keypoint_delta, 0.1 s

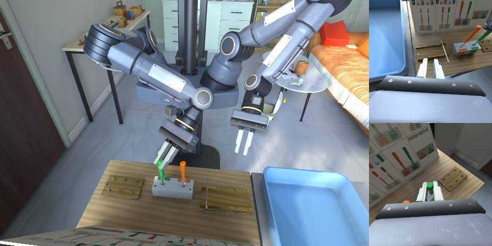R -68 488 423, -53 64 -56, -73 0 68, 14. L 181 494 481, -29 64 -71, -93 0 37, 15. Base. Camera 1401, 0 62 78, 100 0 0

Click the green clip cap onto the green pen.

R500501501508500492491499508 L500500500 B500500500
